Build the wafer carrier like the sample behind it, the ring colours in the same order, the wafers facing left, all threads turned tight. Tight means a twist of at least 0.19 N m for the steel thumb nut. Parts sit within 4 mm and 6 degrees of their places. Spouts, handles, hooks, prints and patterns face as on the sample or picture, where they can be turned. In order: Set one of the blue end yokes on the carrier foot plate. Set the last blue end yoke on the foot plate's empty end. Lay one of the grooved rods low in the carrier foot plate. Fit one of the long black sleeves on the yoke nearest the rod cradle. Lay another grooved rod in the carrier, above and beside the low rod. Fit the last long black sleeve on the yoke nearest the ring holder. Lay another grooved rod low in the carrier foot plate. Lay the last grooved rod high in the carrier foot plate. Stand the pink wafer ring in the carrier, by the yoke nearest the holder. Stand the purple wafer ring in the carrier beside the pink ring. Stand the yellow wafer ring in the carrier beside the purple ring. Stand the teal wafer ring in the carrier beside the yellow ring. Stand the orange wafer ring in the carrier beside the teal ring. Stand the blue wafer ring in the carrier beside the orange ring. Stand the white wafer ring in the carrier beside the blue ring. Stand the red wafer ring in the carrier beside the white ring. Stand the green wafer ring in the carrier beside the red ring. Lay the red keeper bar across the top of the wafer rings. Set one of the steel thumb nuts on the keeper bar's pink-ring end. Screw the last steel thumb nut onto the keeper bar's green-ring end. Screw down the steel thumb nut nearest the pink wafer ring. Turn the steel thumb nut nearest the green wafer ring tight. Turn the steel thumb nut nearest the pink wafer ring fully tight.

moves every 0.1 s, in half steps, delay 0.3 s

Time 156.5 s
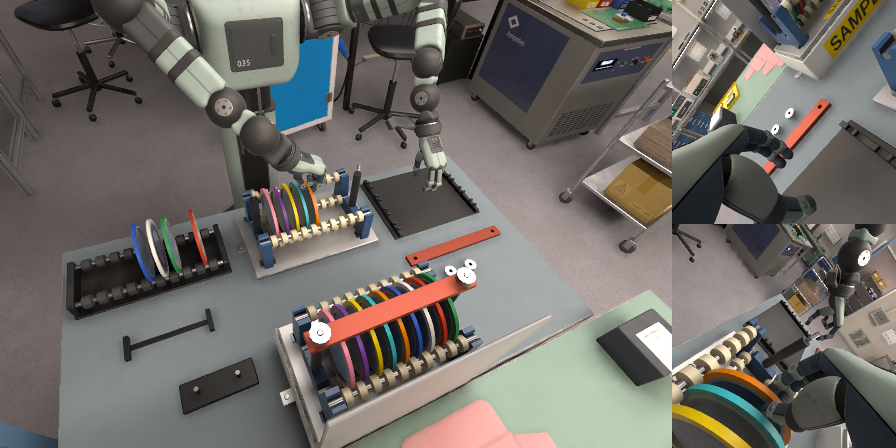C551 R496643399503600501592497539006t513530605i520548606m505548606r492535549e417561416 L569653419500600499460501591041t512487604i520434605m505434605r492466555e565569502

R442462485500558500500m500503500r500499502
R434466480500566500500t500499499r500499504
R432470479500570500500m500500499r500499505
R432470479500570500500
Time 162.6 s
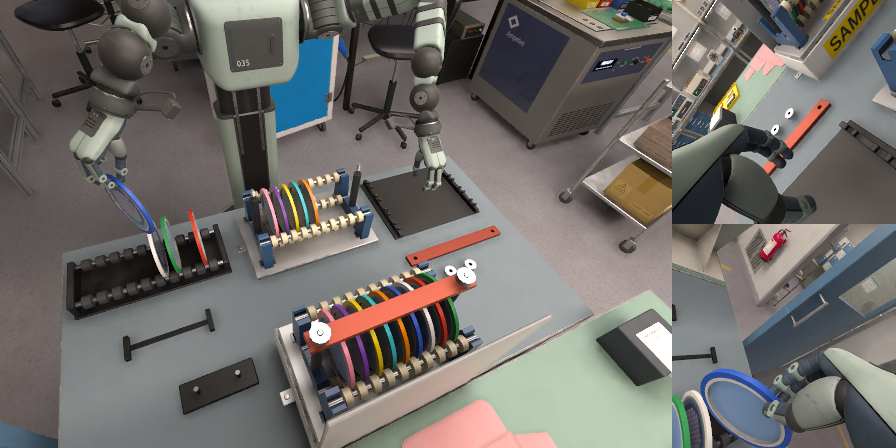C551 R421608367499600498460498408003t512531605i520547605m505547605r492535550e398534443 L568653419500600499459501591041t512487604i520434605m505434605r492466555e565569502

R586470536500430500500
R585474537500430500500
R585478537500428500500
R587482540500428498500
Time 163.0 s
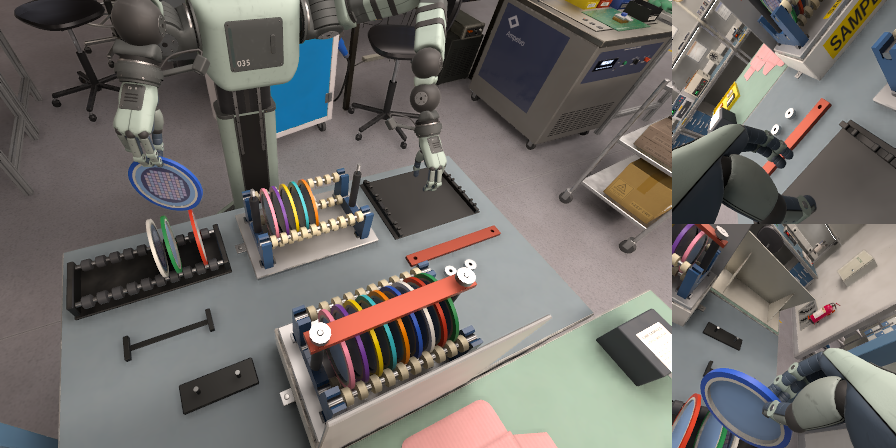C551 R439602374500600497512497401003t512531605i520547605m505547605r492535550e392532450 L569653419500600499460501591041t512487604i520434605m505434605r492466555e565569502

R587482538500430498500
R589482538500430500500
R589482538498430500500
R589482540500428498500
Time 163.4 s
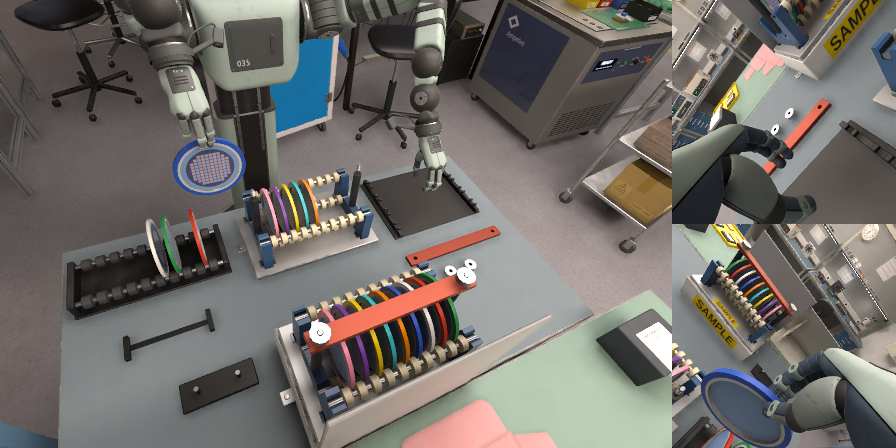C551 R456598381502600497555497417003t512531605i520547605m505547605r492535550e389533449 L569653419500600499460501591041t512487604i520434605m505434605r492466555e565569502

R587484540500428498500
R585490537500430498500
R583500537500430500500
R581514537500430500500
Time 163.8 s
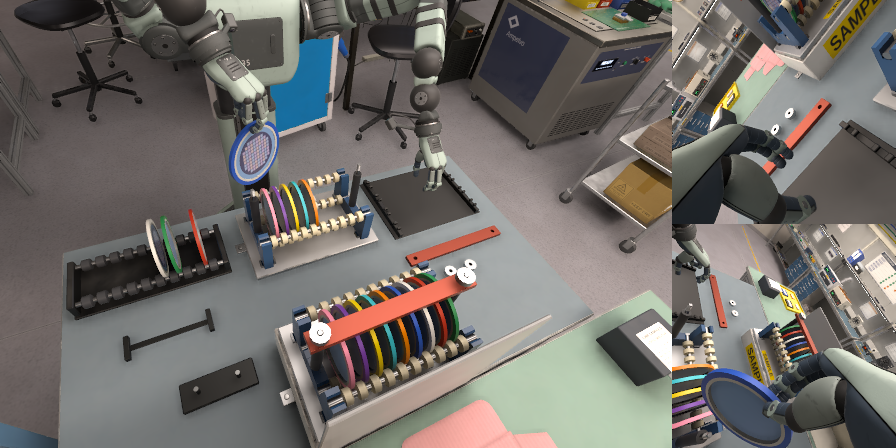C551 R475595390504600498590496456003t512531605i520547605m505547605r492535550e393535442 L569653419500600499460501591041t512487604i520434605m505434605r492466555e565569502

R576532534500432498500
R568548531500436498500
R551568526500446498500
R532588517500460498500
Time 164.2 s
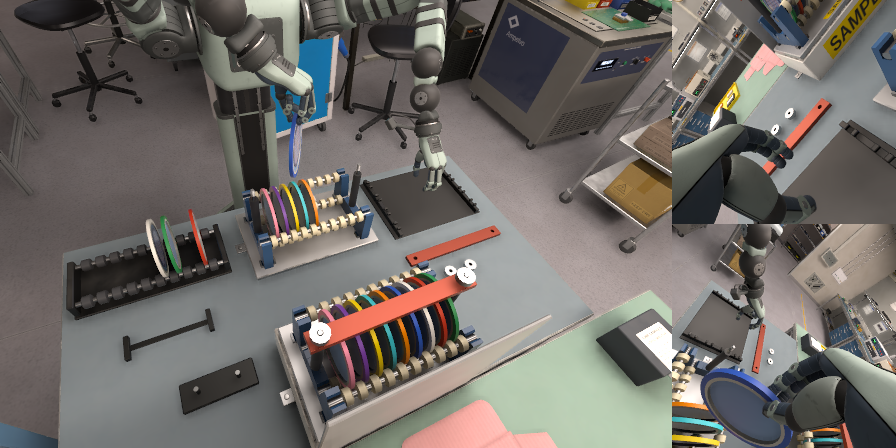C551 R493598397504600500600496506003t512531605i520547605m505547605r492535550e406541433 L569653419500600499459501591041t512487604i520434605m505434605r492466555e565569502

R515602510500476500500
R503608505500486500500e526548464
R497598504500492500500
R496576501500496498500
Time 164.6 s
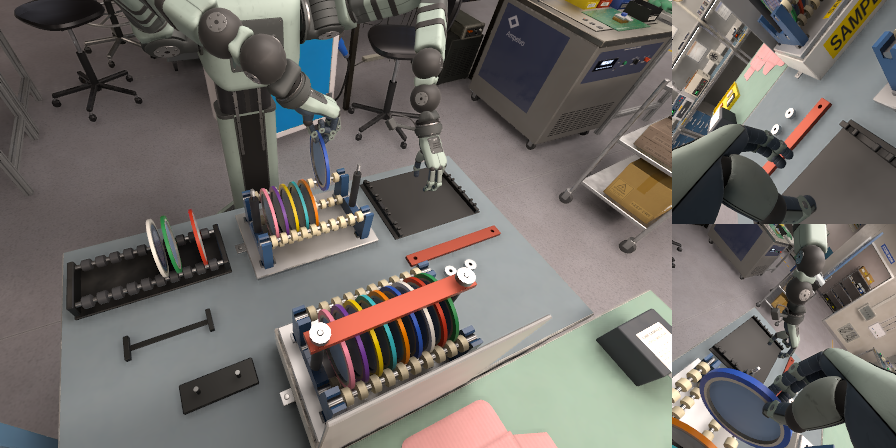C551 R502616401504600502593496537003t512531605i520547605m505547605r492535550e417550424 L569653419500600499460501591041t512487604i520434605m505434605r492466555e565569502

R496548501
hold
R498502502
hold
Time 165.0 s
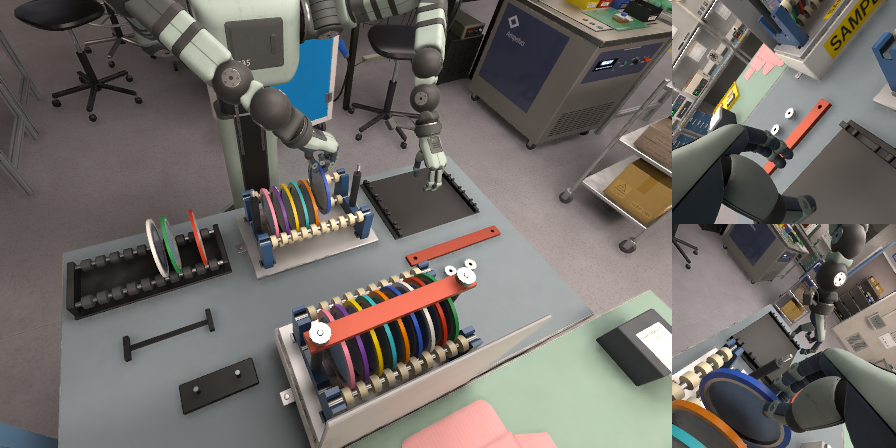C551 R502633401505600502591495541003t512531605i520547605m505547605r492535550e420557419 L569653419500600499460501591041t512487604i520434605m505434605r492466555e565569502

hold
R496500501499498504500
R496504501499496508500
R496508501
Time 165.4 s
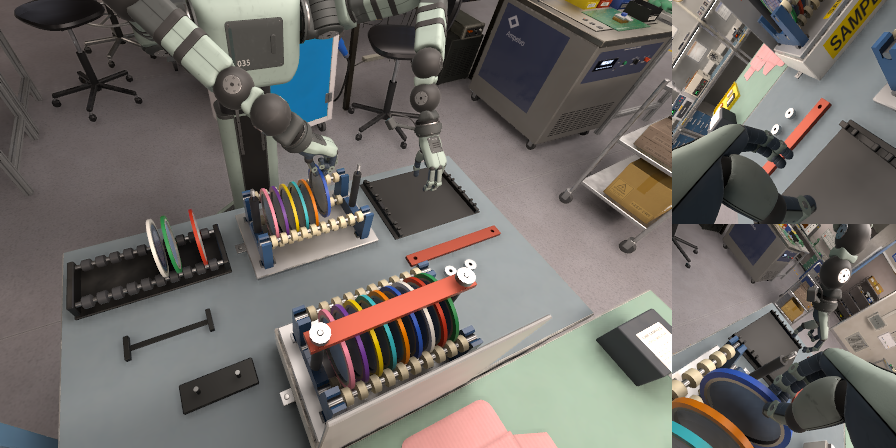C551 R502633401505600502591495541003t512531605i520547605m505547605r492535550e420558419 L569653419500600499459501591041t512487604i520434605m505434605r492466555e565569502

R496514501499498506500
R496518501
R496522501
R496526501
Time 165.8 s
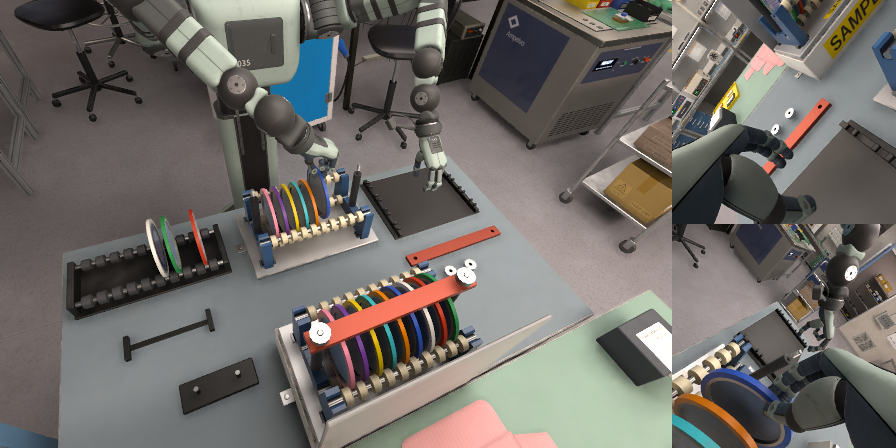C551 R501635401500600501590499543003t512531605i520547605m505547605r492535550e422558420 L569653419500600499459501591041t512487604i520434605m505434605r492466555e565569502

R498526502
R498522502
R498518502
hold
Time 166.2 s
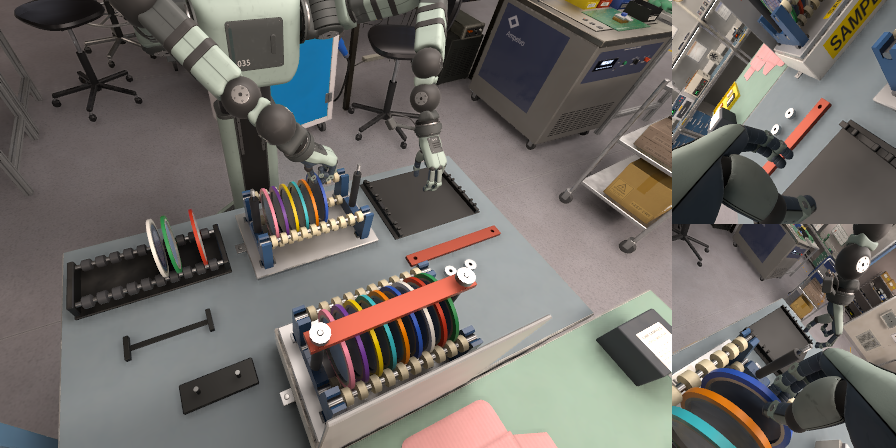C551 R501641401499600501590500543003t512531605i520547605m505547605r492535550e424560418 L569653419500600499459501591041t512487604i520434605m505434605r492466555e565569502

R498502502
hold
hold
R496500501t500503499i500498500m500499500
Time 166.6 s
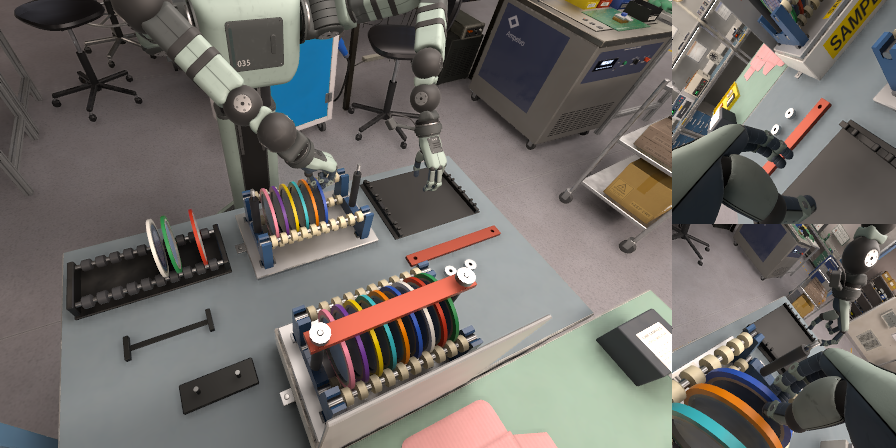C551 R501643401499600501590500543003t512531605i520547606m505547606r492535550e424562418 L569653419500600499460501591041t512487604i520434605m505434605r492466555e565569502

Rt499500500i500499500m500499500
Rt500499500i500501500m500501500
R496496501
R488482500t500499500i500502500m500502500
R476464500498500500500
R448448498496500497500t500496500i500504500m500504500
R422440494496500497500t500497500i500503500r500500502
R401446487494502497500r500499503
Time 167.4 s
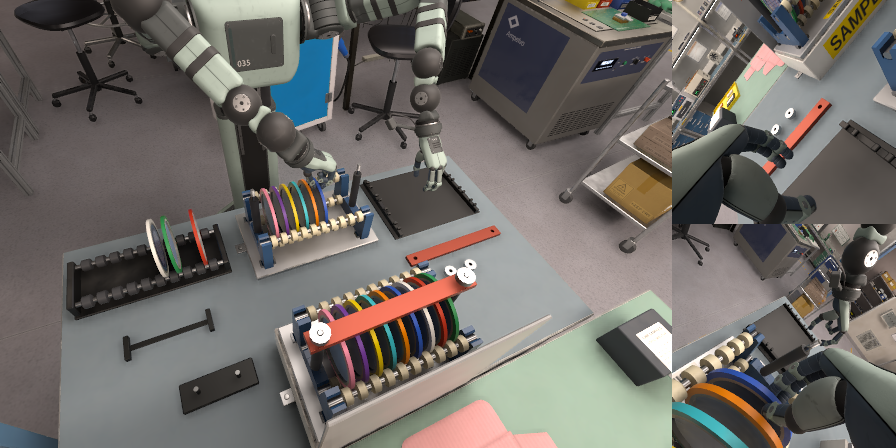C551 R500641401499600501590500543007t512529605i520549606m505548606r492535550e422559419 L569653419500600499459501591041t512487604i520434605m505434605r492466555e565569502

R388460477494502497500r500499504
R384480468495502495500
R383498458495500495500t500501500r500500502e420500504
R384510452494500497500e427510501
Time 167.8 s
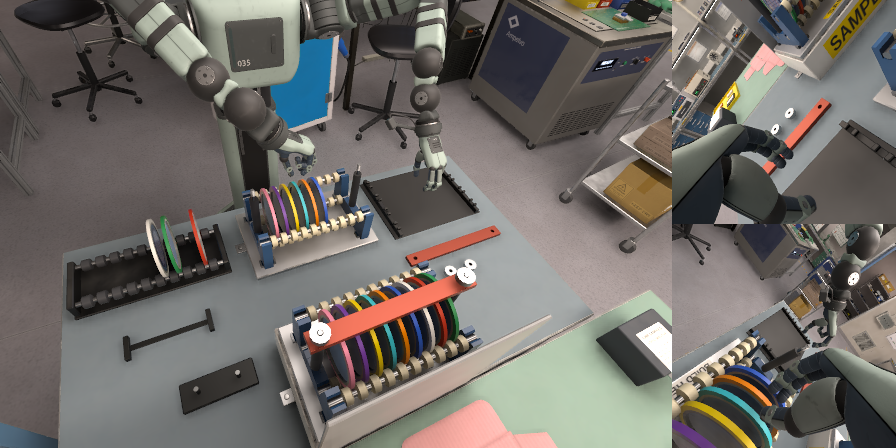C551 R483630398501600497591500542013t512526605i520552606m505552606r492534552e405550423 L569653419500600499460501591041t512487604i520434605m505434605r492466555e565569502

R382516449494502497500
R382518449494502497500
R382520449494502497500
R384522450494502497500t500500499
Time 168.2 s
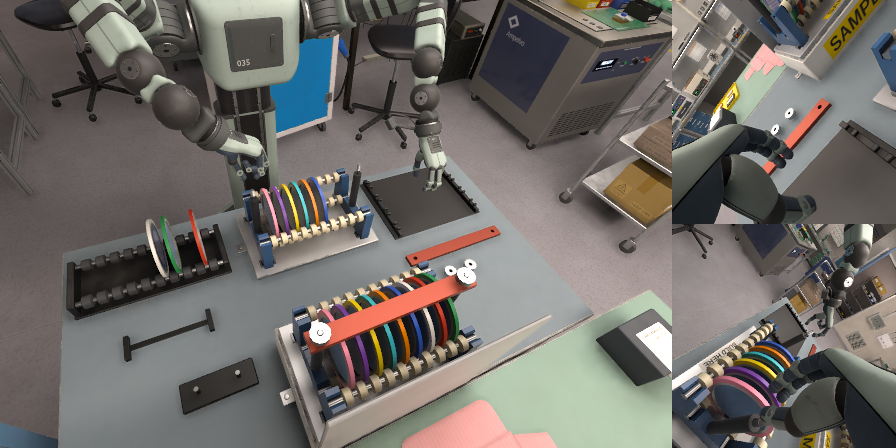C551 R459630388505600493591498541012t512527605i520552606m505552606r492534555e389550425 L569653419500600499460501591041t512487604i520434605m505434605r492466555e565569502

R388524450494502497500
R396528454494500499500
R407530459494500499500
R432530471
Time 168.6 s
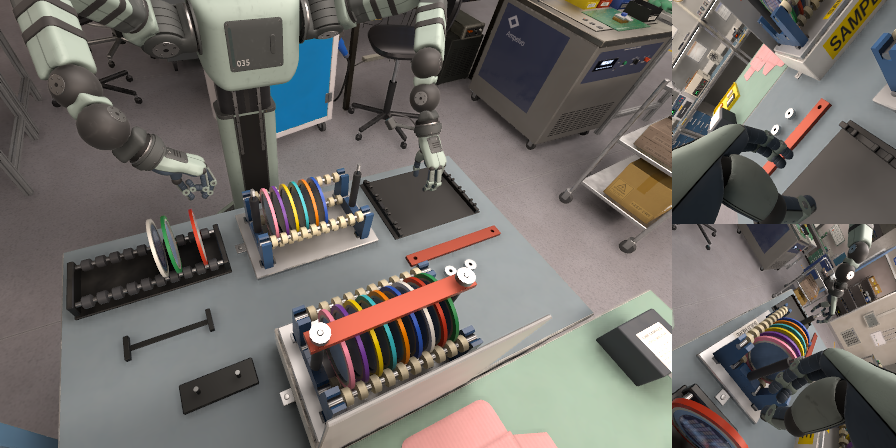C551 R435635377508599489592497540012t512528605i520552606m505552606r492534555e378555425 L568653419500600499460501591041t512487604i520434605m505434605r492466555e565569502

R460526484498502500500
R483514493498500500500
hold
hold
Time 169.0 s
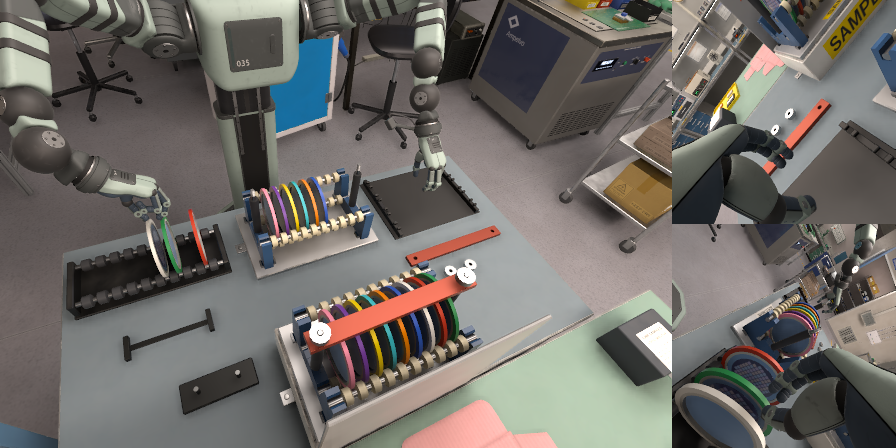C551 R418641368509599486592497540012t512527604i520552606m505552606r492534555e373561422 L568653419500600499460501591041t512487604i520434605m505434605r492466555e565569502

R501498504
hold
hold
hold
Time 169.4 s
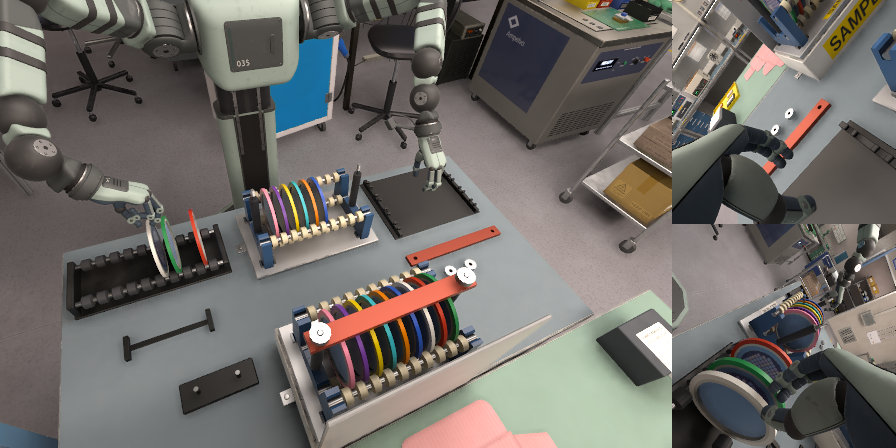C551 R416642367510598486592497540012t512527604i520552606m505552606r492534555e373561422 L568653419500600499460501591041t512487604i520434605m505434605r492466555e565569502

R501500504
hold
hold
hold
R500504502
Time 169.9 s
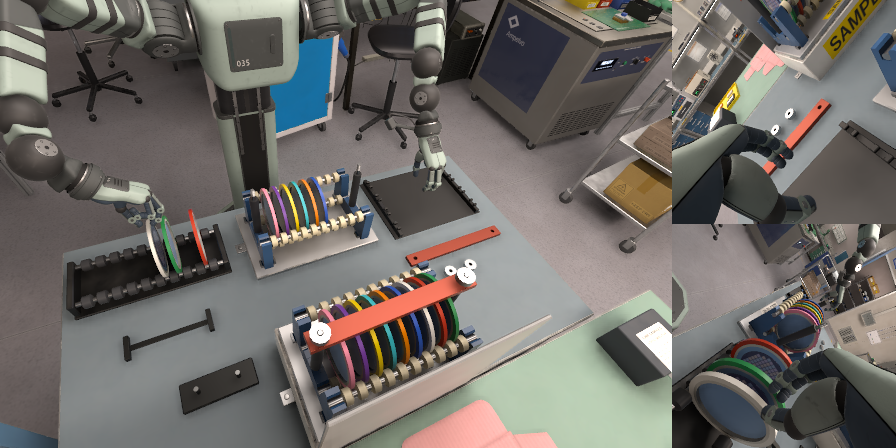C551 R417643368510599486592497540012t512527604i520552606m505552606r492534555e373561422 L568653419500600499460501591041t512487604i520434605m505434605r492466555e565569502

R500510502
R497514504500502500500
R497514504
R499514504
R500512502
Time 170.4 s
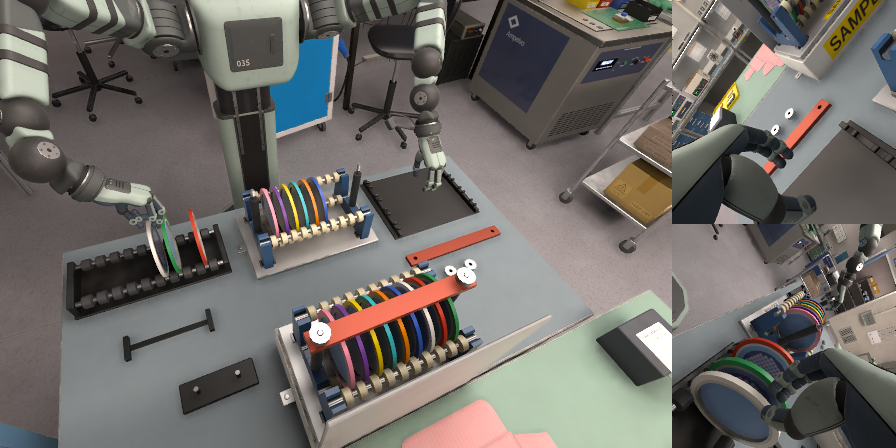C551 R417645368510598486592497539012t512527604i520552606m505552606r492534555e373562422 L568653419500600499460501591041t512487604i520434605m505434605r492466555e565569502

hold
hold
hold
R500504502i500497500m500498500
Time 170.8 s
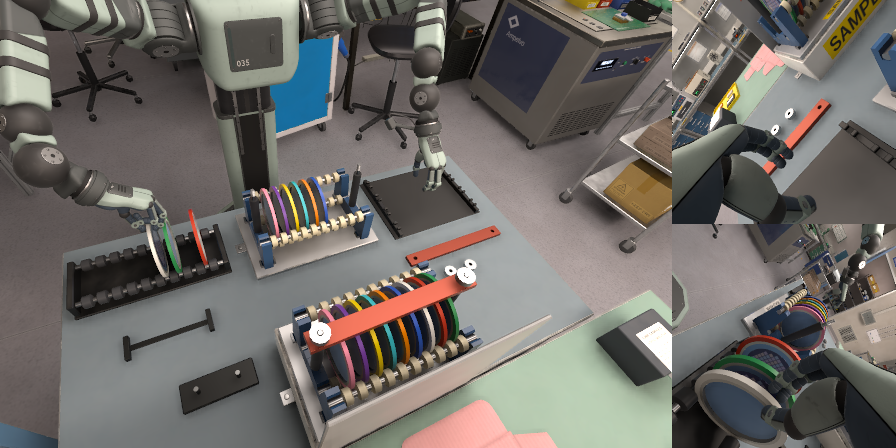C551 R417647368510598486592497539012t512527604i520552606m505552605r492534555e373563421 L568652419500600499460501591041t512487604i520434605m505434605r492466555e565569502

Rt500504501i500494500m500495500
Rt500504500i500493499m500495500
Rt500505500i500493499m500495500
Rt500502500i500496500m500501500
Rt501507498i499498499m500500499
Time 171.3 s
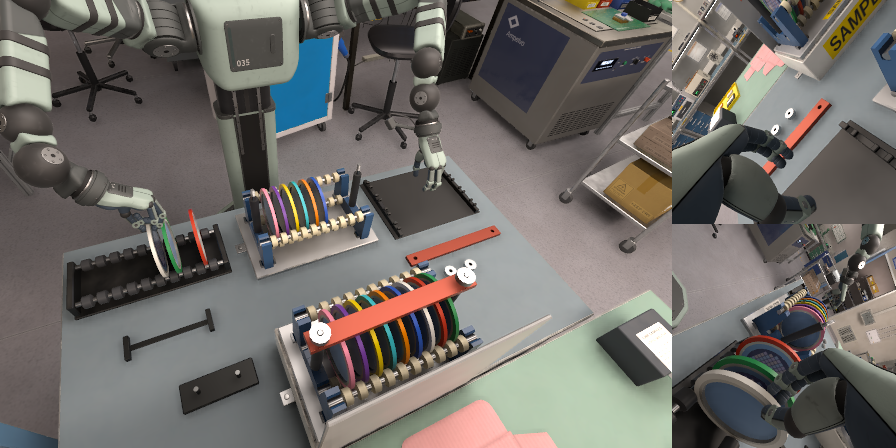C551 R417647368510598485592496539005t512529605i520547606m505547605r492534555e373563421 L568653419500600499460501591041t512487604i520434605m505434605r492466555e565569502

Rt501508497m500499499r500500498
R498504502t501509497i499497498m500497499
R498500502t501507498i499495499m500497500r500500497
R497482504
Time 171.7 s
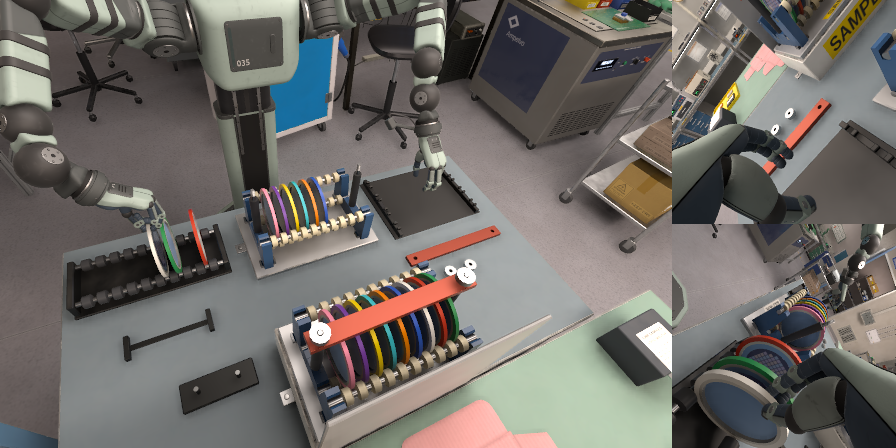C551 R417647368510598485592496539003t512530605i520546606m505546604r492534555e373563421 L568653419500600499460501591041t512487604i520434605m505434605r492466555e565569502

R497460504
R499436504r500501498
R501422504
R501408504
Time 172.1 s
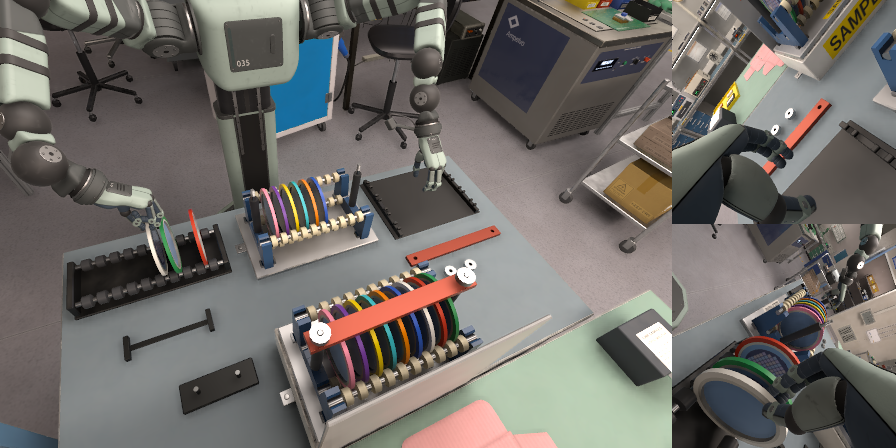C551 R416643368510599486592497539003t512530605i520545606m506546605r492534552e373561422 L568653418500600499460501591041t512487604i520434605m505434605r492466555e565569502

R504398503
R519394507
R538400516
R566416528
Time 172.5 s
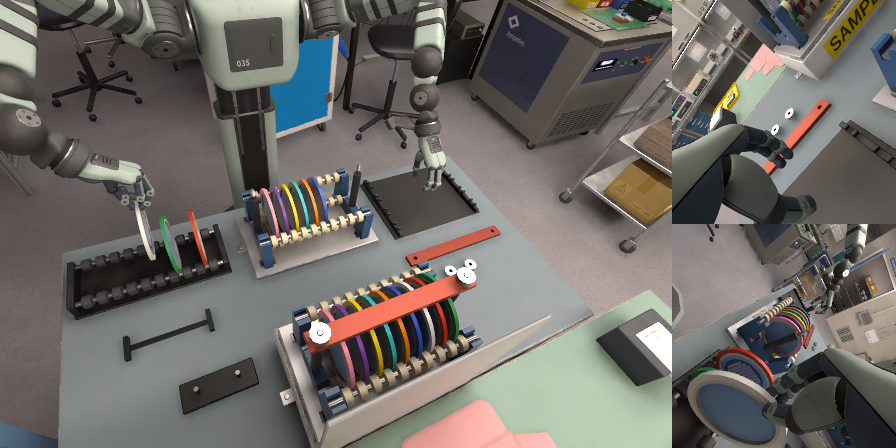C551 R417625368509599486592497539003t512530605i520545606m506546606r492535550e372554428 L568652419500600499459501591041t512487604i520434605m505434605r492466555e565569502

R592434536500498498500e520478513
R607446541e525482506
R613454544
R616462548
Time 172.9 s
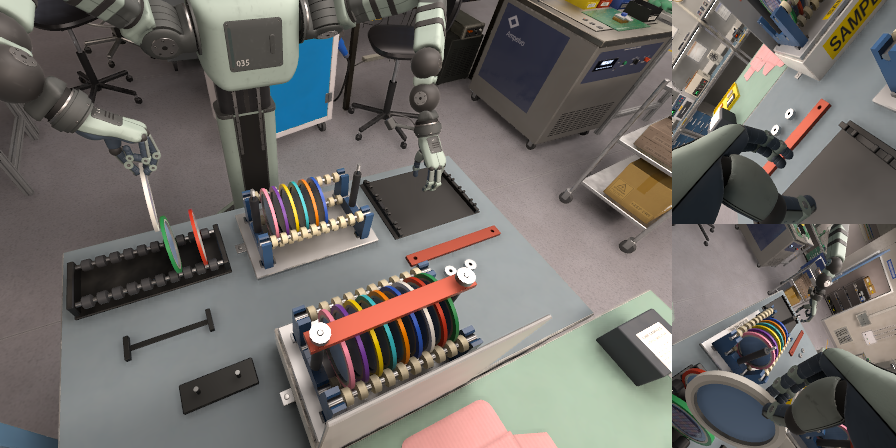C551 R430607373510598486592497540003t512530605i520545606m506546606r492535550e375548433 L568653419500600499460501591041t512487604i520434605m505434605r492466555e565569502

R616470548
R618476551
R618480551
R618482551500498498500
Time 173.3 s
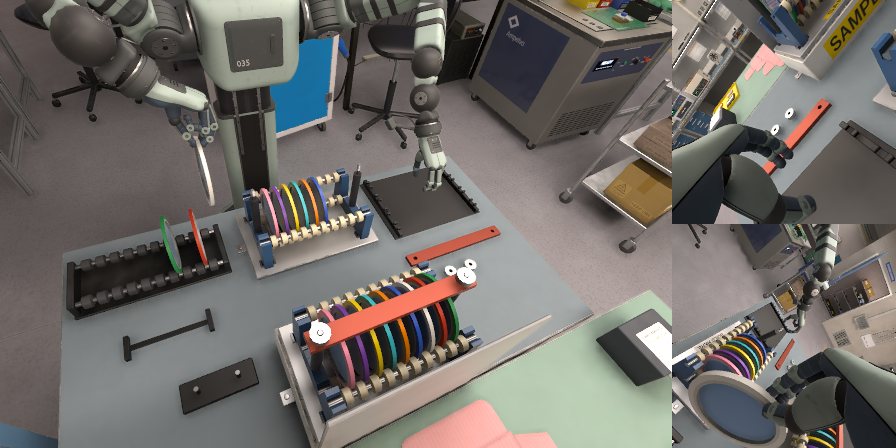C551 R454599383509599486592497540003t512530605i520545606m506546606r492535550e383543434 L569653419500600499459501591041t512487604i520434605m505434605r492466555e565569502

R616486550
R616498550i500497498m499496498
R613510552
R602528548
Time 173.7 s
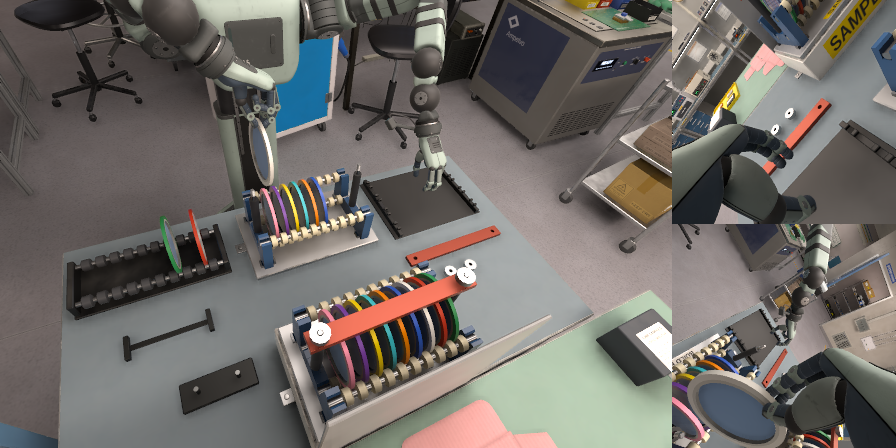C551 R483595395510599486591497541003t512530605i520545606m506546606r492535550e397541433 L569653419500600499459501591041t512487604i520434605m505434605r492466555e565569502

R587548542
R559574527
R530596517500498498500e537534469
R507610507
